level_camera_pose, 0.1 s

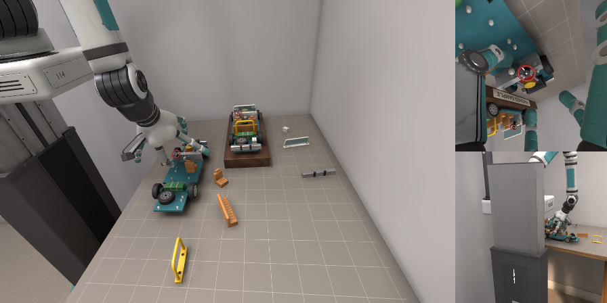R -193 306 523, 5 86 51, 0 -51 86, 82, tips 0 -49 147, 102 -33 138, 29 40 147, -29 40 147, -100 -33 140. Base. Camera 406, -6 55 84, 99 11 0
R452576381505586551500449586082t500500500i500500500m500500500r500500500l500500500 B500500500

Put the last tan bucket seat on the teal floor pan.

R452576381505586551500449586156t500463500i484506509m522531500r477532500l511503506
